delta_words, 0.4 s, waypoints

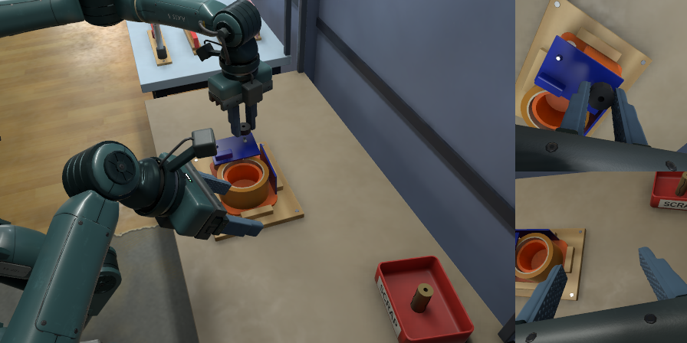R -44 448 394, 62 69 38, 52 0 -85, 80. L -43 508 654, -1 100 0, 79 0 61, 25. Base. Camera 617, -2 69 72, 100 3 0

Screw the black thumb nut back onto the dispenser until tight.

R right 0 L right 1 down 7 near 1 close 25 B499500500
